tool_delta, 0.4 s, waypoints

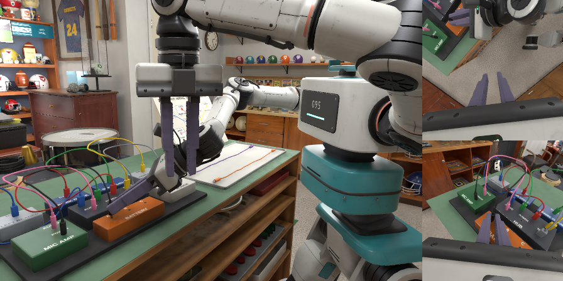R -217 300 598, -81 58 -5, -6 0 100, 10. L -49 154 449, 0 100 0, 96 0 29, 24. Base. Camera 380, 0 23 97, 100 -1 0

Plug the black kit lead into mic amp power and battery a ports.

R492500505500500500490 L500500500500500500500 B500500500
